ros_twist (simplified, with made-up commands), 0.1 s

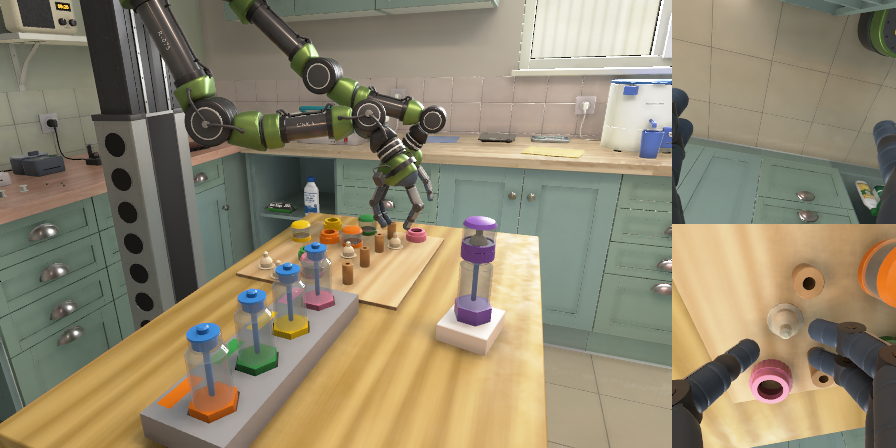R 621 -138 930, 0 0 -100, -95 31 0, 35, tips 0 -26 145, 12 26 147, -12 25 147. L 601 221 895, 0 0 -100, -100 0 0, 126, tips 0 75 145, 12 -74 147, -12 -74 147. Base. Camera 748 -1087 1262, -26 91 -33, 96 26 -2

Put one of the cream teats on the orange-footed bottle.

right_twist: {linear: {x: 0.000, y: -0.001, z: -0.044}, angular: {x: 0.00, y: 0.00, z: 0.00}}
right_gripper: {position: 0.035}
right_thumb: {thumb_x: 0.000, thumb_y: 0.000, thumb_z: 0.000}
right_index: {index_x: 0.000, index_y: 0.000, index_z: 0.000}
right_middle: {middle_x: 0.000, middle_y: 0.000, middle_z: 0.000}
left_twist: {linear: {x: 0.000, y: 0.000, z: 0.000}, angular: {x: 0.00, y: 0.00, z: 0.00}}
left_gripper: {position: 0.126}
left_thumb: {thumb_x: 0.000, thumb_y: 0.000, thumb_z: 0.000}
left_index: {index_x: 0.000, index_y: 0.000, index_z: 0.000}
left_middle: {middle_x: 0.000, middle_y: 0.000, middle_z: 0.000}
cmd_vel: {linear: {x: 0.000, y: 0.000}, angular: {z: 0.00}}
